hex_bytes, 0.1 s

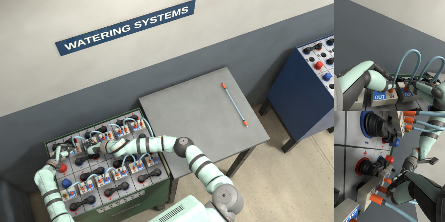R -347 1472 552, -50 52 69, -82 -3 -58, 0, tips 9 42 100, 12 57 107, 5 38 53. L -410 1468 524, 77 47 43, 49 0 -87, 0, tips 12 -35 105, 14 -50 107, 5 -38 53. Base. Camera 2394, 2 90 44, 100 -2 0

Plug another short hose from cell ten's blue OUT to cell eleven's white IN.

8037F07FD800800800FFF800800800800800800800800800800800800800800800FFF800800800800800800800800800800800800
